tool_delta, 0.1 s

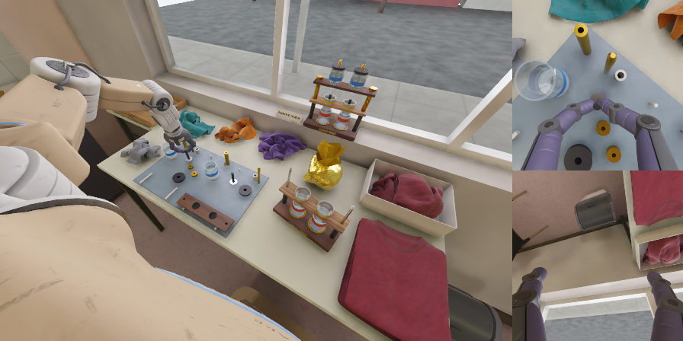R 603 255 20, 32 91 26, -63 0 77, 126, tips 0 -74 146, 0 74 147. L -300 555 613, -7 94 34, 98 0 21, 4, tips 0 10 145, 0 -11 146. Base. Head 36 48. Camera 626, 0 74 67, 100 0 0

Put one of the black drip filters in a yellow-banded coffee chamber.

R500500500500500500500t500500500i500500500 L503506475500500501496t500485493i500524488 B500500500 E500500
